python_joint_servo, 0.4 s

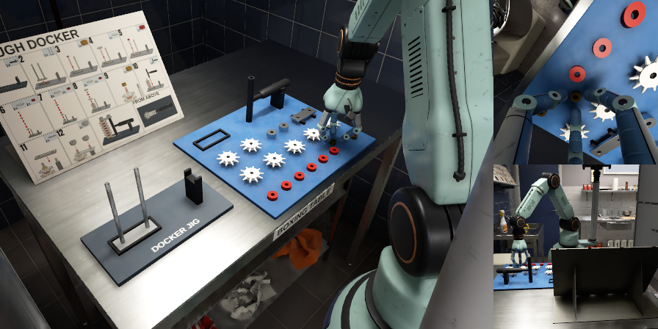R joints 48 26 109 9 40 -62, 302 -349 37, 0 0 -100, 99 13 0, 28, tips 0 -22 146, 19 11 146, -19 11 146. Torso joints 283. Base. Camera -13 423 598, 47 -60 -65, -76 -64 4
arm.servo_j([0.836, 0.456, 1.905, 0.148, 0.699, -1.078])
arm.gripper.move(0.028)
arm.move_thumb(0.000, -0.022, 0.146)
arm.move_index(0.019, 0.011, 0.146)
arm.move_middle(-0.019, 0.011, 0.146)
torso.move(0.283)
base.move(0.000, 0.000, 0.000)

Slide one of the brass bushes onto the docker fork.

arm.servo_j([0.834, 0.483, 1.909, 0.159, 0.668, -1.086])
arm.move_index(0.020, 0.011, 0.146)
